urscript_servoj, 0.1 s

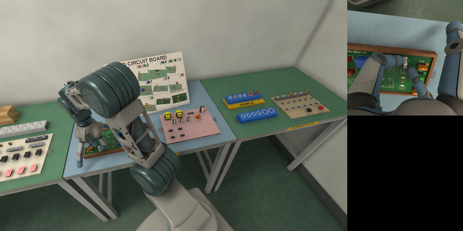R joints -5 -14 14 115 0 51 -9, 552 128 805, 0 0 -100, 88 48 0, 17, tips 0 -18 158, 107 0 151, 0 18 158, -107 0 151. Torso joints 461. Base. Head -37 45. Camera 5 115 1435, 56 -42 -71, -60 -80 0
servoj([-0.0918, -0.2439, 0.2490, 1.9999, 0.0031, 0.8907, -0.1617])
rq_move(227)
set_thumb([0.000, -0.018, 0.158])
set_index([0.107, 0.000, 0.151])
set_middle([0.000, 0.018, 0.158])
set_ring([-0.107, 0.000, 0.151])
set_torso([0.461])
set_base([0.000, 0.000, 0.0000])
set_head([-0.6436, 0.7934])

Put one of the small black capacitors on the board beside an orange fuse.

rq_move(223)
set_thumb([0.000, -0.020, 0.158])
set_index([0.116, 0.000, 0.145])
set_middle([0.000, 0.020, 0.158])
set_ring([-0.116, 0.000, 0.145])
set_base([0.000, 0.000, -0.0003])
set_head([-0.6419, 0.7935])
